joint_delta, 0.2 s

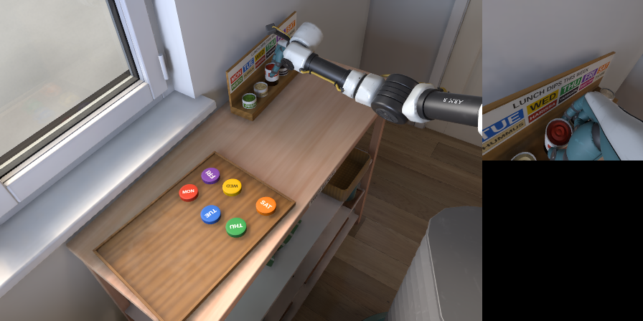R joints 45 44 46 10 -57 70, 543 -724 85, 45 4 -89, 8 -100 0, 26, tips 15 17 124, 15 72 125, 7 45 63, -10 42 56, -22 42 51. Torso joints 336. Base. Camera 403 375 848, 17 -66 -74, -98 -16 -8

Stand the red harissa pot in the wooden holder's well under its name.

R505490468487530501485t501515497i502487497m500500500r499500501l501500500 B500500500
